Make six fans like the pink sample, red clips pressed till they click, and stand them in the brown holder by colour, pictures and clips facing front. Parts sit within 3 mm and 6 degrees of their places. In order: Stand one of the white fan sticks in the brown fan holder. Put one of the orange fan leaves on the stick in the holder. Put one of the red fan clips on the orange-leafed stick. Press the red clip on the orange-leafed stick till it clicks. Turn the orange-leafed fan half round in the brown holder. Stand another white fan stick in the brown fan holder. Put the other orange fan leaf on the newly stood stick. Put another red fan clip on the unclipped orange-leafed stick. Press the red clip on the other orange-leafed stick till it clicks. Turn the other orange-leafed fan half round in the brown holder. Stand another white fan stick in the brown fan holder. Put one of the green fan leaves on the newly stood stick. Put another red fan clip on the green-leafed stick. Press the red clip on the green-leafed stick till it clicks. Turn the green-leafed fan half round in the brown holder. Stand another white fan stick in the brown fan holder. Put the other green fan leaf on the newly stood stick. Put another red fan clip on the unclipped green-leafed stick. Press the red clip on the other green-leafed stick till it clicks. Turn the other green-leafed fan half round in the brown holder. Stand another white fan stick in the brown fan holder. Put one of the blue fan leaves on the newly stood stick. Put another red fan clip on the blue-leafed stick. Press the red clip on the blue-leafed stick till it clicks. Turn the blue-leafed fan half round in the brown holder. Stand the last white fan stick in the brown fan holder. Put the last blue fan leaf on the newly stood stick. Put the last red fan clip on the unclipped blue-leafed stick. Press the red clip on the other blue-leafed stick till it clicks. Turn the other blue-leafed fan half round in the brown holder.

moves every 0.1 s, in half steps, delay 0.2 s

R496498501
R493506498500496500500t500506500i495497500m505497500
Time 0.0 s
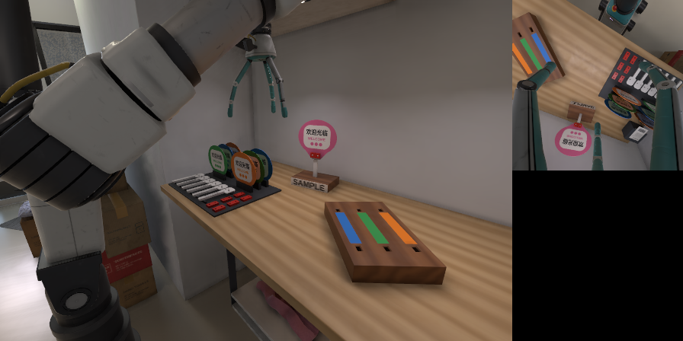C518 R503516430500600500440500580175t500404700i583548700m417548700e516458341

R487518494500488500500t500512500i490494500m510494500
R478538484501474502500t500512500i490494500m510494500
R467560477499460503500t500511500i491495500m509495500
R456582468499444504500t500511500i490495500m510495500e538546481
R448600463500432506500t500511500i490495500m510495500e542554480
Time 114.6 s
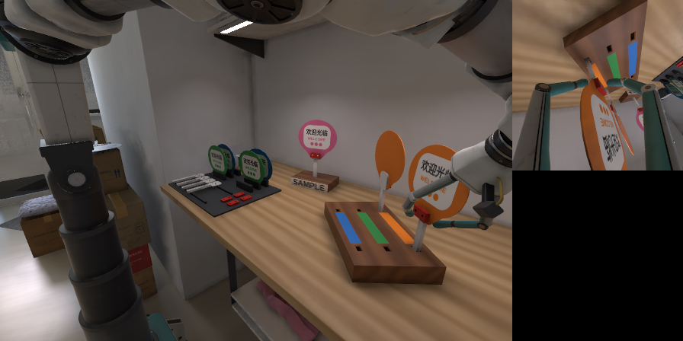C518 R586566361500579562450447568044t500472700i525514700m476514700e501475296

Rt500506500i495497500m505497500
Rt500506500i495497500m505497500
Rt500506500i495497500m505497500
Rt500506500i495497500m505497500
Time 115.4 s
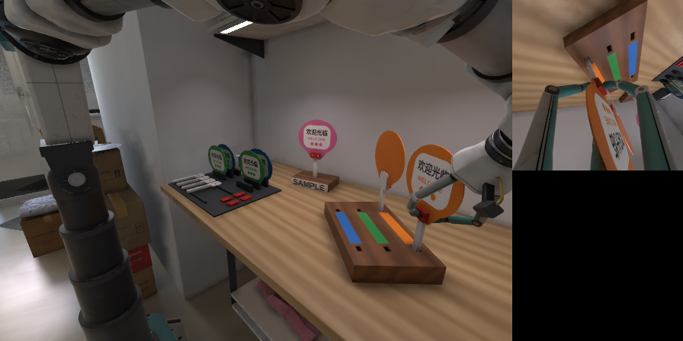C518 R587566361500579562450447568019t500486700i516510701m486507700e501475296

hold
Rt500499501i498499499m506498500
Ri497498499m504499499
Rt500515495i477487491m522489490
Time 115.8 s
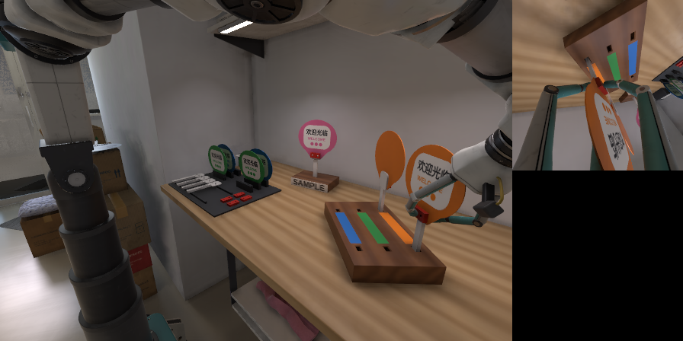C518 R587566361500579562450447568017t500486699i518510701m491504701e501475296

Rt500531486i459476479m540479476
Rt500539479i446470466m551474463
Ri447469466m548477465
Rm549477466
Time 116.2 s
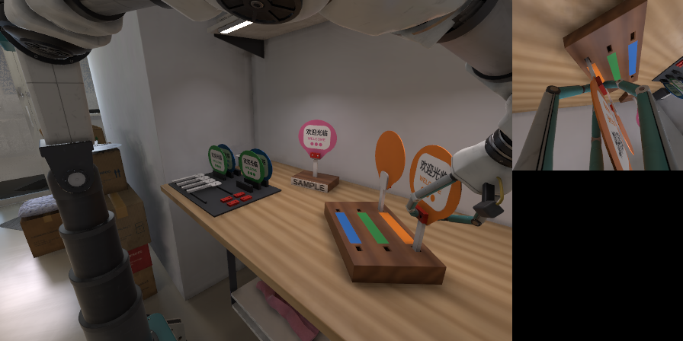C518 R587566361500579562450447568009t500492697i516509700m495498698e501475296

hold
hold
hold
hold
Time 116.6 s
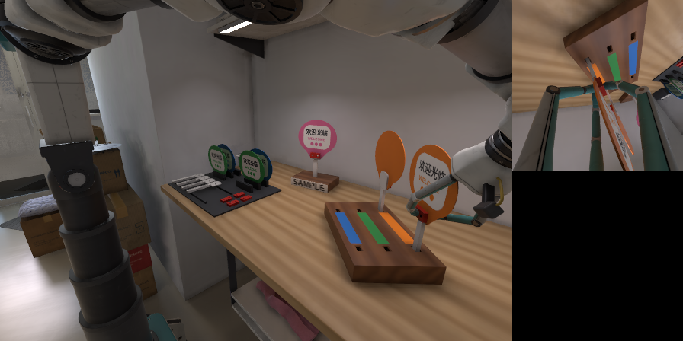C518 R587566361500579562449447568006t500494696i514510699m496498698e501475296

hold
R494492500
hold
hold
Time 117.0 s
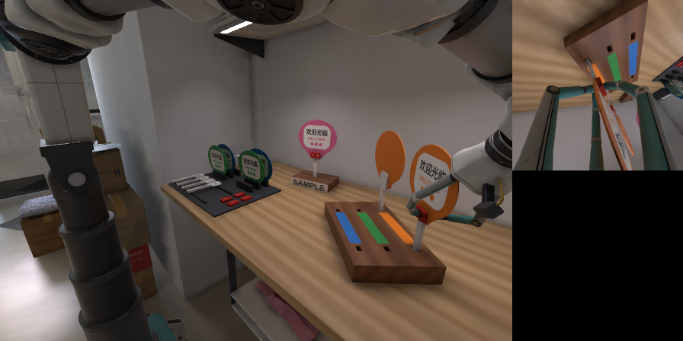C518 R587566361500579562449447568006t500494696i514510699m496498698e501475296

hold
R494494500500502500500t500518492i472482487m527487485
R494494500500504500500t500501500i500500501m500500501
R492494501500506500500t500499500i501500500m499500500
R492494501498508501500t500499500i501501500m499501500
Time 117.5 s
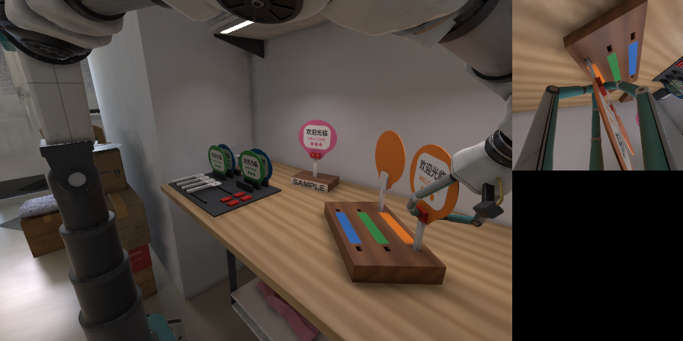C518 R587566361500579562450447568007t500493696i514510699m495498698e501475296

Rt500499499i500501499m499501499
R494496500499506498500t500498499i500501499m499501499
R494496500500506500500t500489501i505504499m491507500
R494496500498506501500t500485503i506503500m488510501
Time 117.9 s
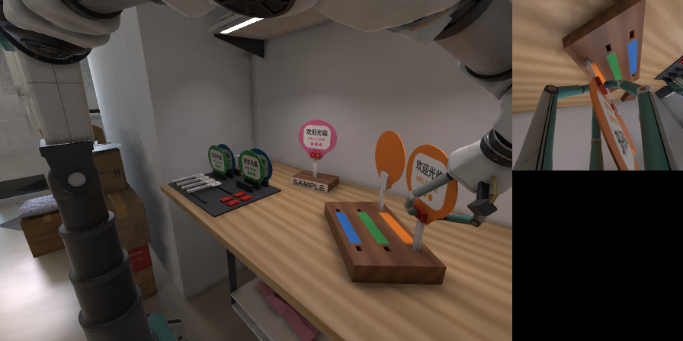C518 R586565361502579561452447570012t500490696i518511700m493500699e500475294

R495484504488504502500t500488503i504501500
R496470508477502501500t500497502i500499500m495505501
R495452510461500503500i497498500m498503500
R496438512448500502500t500501500i498498500m503500500e521482525
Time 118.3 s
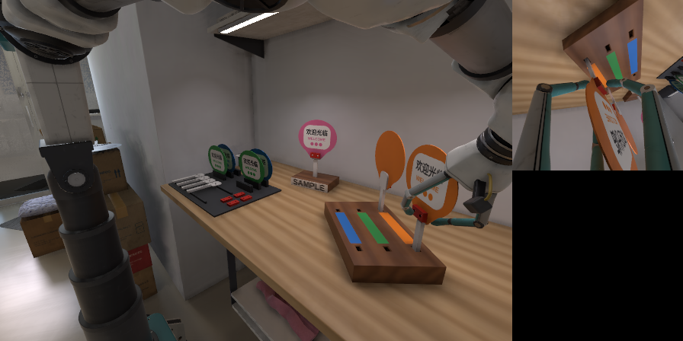C518 R586565361503581559454449573035t500476699i523513700m482509699e499474293

R496430514440500503500t500504500i494496500m505498500e530480540
R499428515437500502500t500504500i496497500m504498500e540480556
R501430515437500502500t500504500i496498500m504498500e543480566
R498434513442500502500t500504500i496498500e543482572
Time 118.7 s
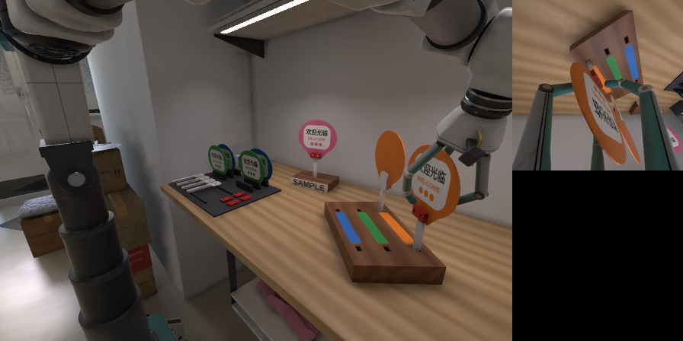C518 R586557361502593536455468583027t500479699i518510699m485509699e501472295

R497446511450502502500t500501500i499500500m500499500e542484568
R497458509463502502500t500505499i493496498m506496498e530488558
R497474505t500501500i498499500m501500500e520492540
Rt500503499i496498499m504498499
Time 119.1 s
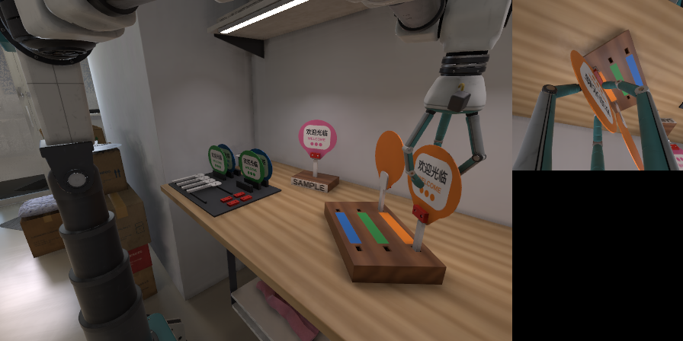C518 R586548361500600507455494589020t500483699i514508699m487507699e507469304

R497492499496500499500t500508498i490494497m510494497
Rt500503501i497498501m503498501
Ri499499502m501499502
Rt500501502i504503502m496503502
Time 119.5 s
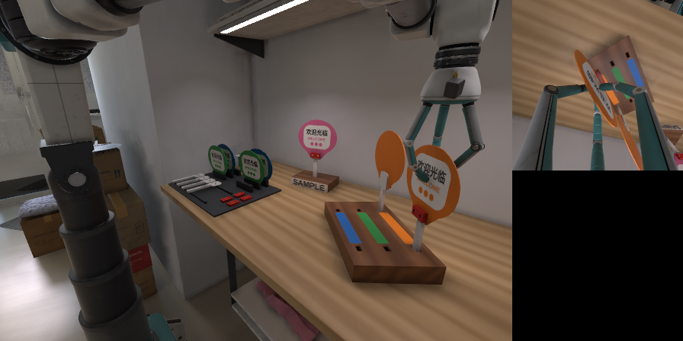C518 R586546360500600500456500590004t500490698i507504697m494503697e509467308

Rt500505500i503502500
Rt500506500
Rt500506500m499501500
Rt500503498i495497498m505497498
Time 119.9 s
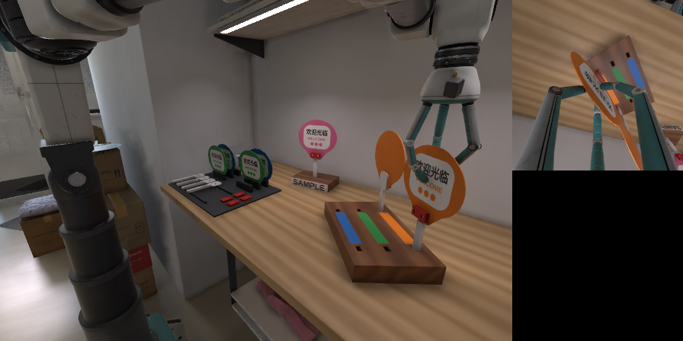C518 R586546361500600500456501590008t500492700i511506700m491505700e509467309

Rt500510495i485491494m515491494
Rt500501500i496498500m504498500
Rt500497501i503502501m502499501
Rm503499501
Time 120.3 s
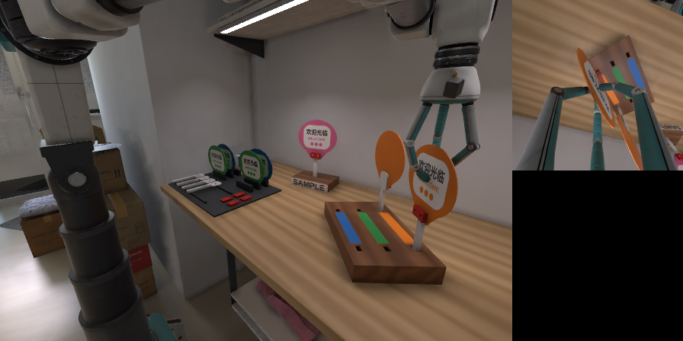C518 R586546361500600500456500590000t500497698i507504698m494503698e509467309

Rt500501500i498499500m502499499
Rt500510497i488493496m511494495
Rt500517493i479488491m519489490
Rt500519491i477486488m524486487
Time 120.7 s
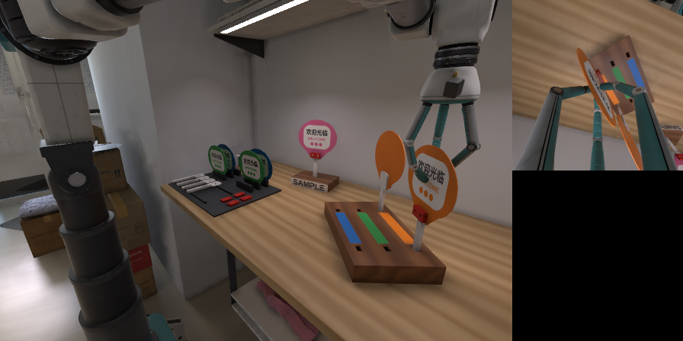C518 R586546361500600500456500590002t500494699i509505699m494503700e509467309

Rt500518492m523486488
hold
R496498499
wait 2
R496478501
R496458501
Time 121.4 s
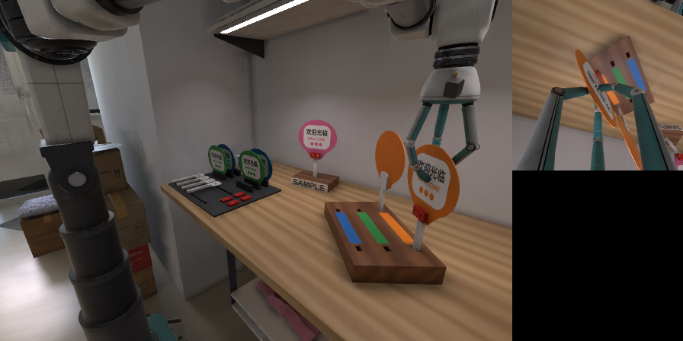C518 R586546361500600500456500590000t500497698i506504698m496503699e509467309

R496436501
R494432500500502500500
R496444499500514500500
R496464499500528500500
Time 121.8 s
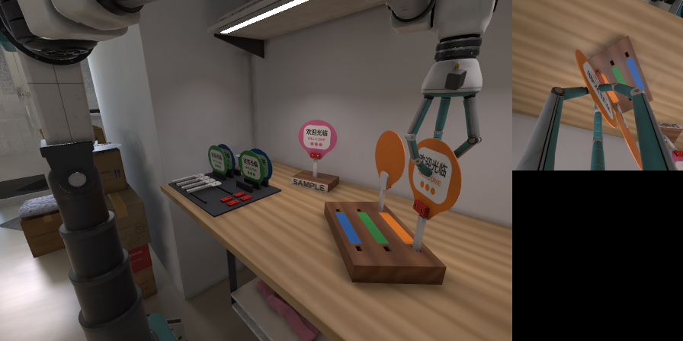C518 R586542361500600500456500590000t500497698i506504698m496503699e509466308

R496482499498554501500
R496492499500578500500
R496496499500602500500e502496506
R496496499500616500500
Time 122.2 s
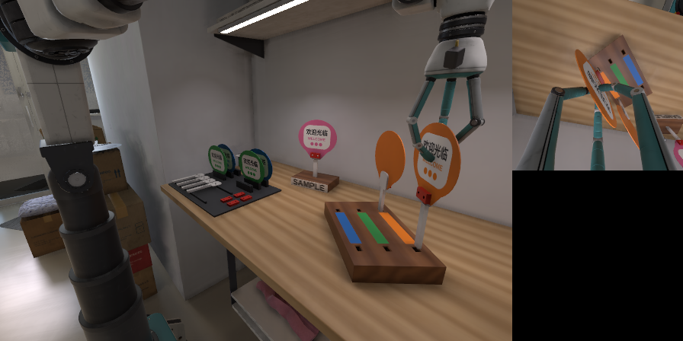C518 R586535360500600500467500594000t500497698i506504698m496503699e509465308

R496496499500624500500
R496496499500628500500
R494496500500630500500
R494496500500630500500
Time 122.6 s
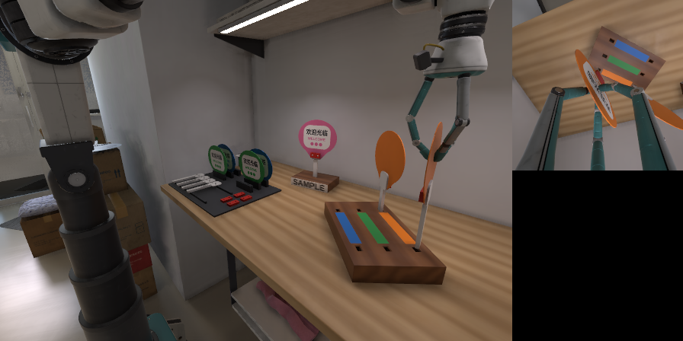C518 R586535360500600499524501597000t500497698i506504698m496503699e509465309

R494496500500630500500e499498503
R494496500499630498500
R494496500499630498500
R494496500501630497500
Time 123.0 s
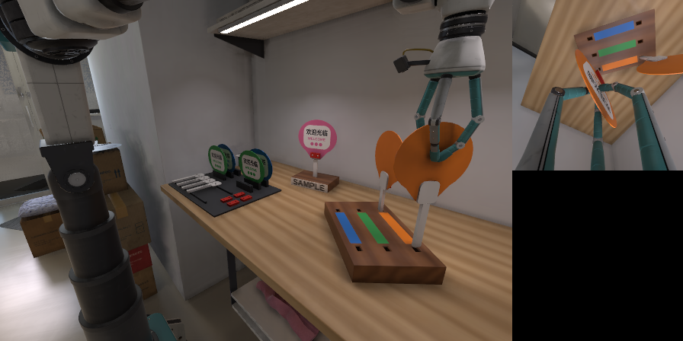C518 R586535360500600499581501558000t500497698i506504698m496503699e509465309

R494496502502630499500
R494498502502630499500e504498505
R496496501500628500500
R496496501500622500500
